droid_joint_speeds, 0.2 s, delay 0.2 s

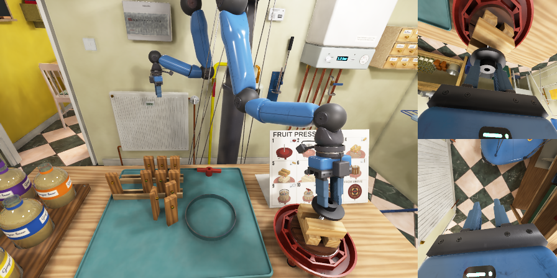R joints 14 -22 133 0 -111 -14, 284 -267 184, 0 0 -100, 0 100 0, 30. L joints 97 19 89 8 -82 -17, 44 781 211, 9 44 -89, -98 19 0, 33. Torso joints 813. Base. Camera 507 968 617, -37 -76 -53, -91 41 5

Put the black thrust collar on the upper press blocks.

[0.00, 0.00, 0.00, 0.00, 0.00, 0.00, 0.68, 0.00, 0.00, -0.02, 0.00, 0.02, -0.01, 1.00, 0.000, 0.000, 0.000, 0.00]
